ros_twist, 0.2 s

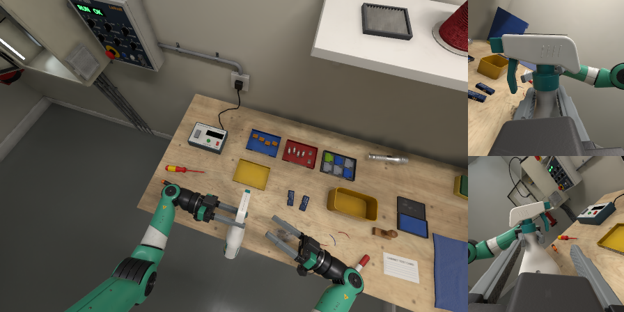R 294 -98 198, 29 96 -1, 68 -21 -70, 74. L 284 -1 201, 1 -100 0, -84 -1 55, 30. Base. Camera 253 18 805, 35 12 -93, 32 -95 0

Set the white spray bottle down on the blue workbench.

right_twist: {linear: {x: 0.001, y: -0.003, z: 0.000}, angular: {x: 0.00, y: 0.00, z: -0.02}}
right_gripper: {position: 0.074}
left_twist: {linear: {x: 0.060, y: -0.001, z: 0.024}, angular: {x: 0.02, y: -0.74, z: 0.00}}
left_gripper: {position: 0.000}
cmd_vel: {linear: {x: 0.000, y: 0.000}, angular: {z: 0.00}}
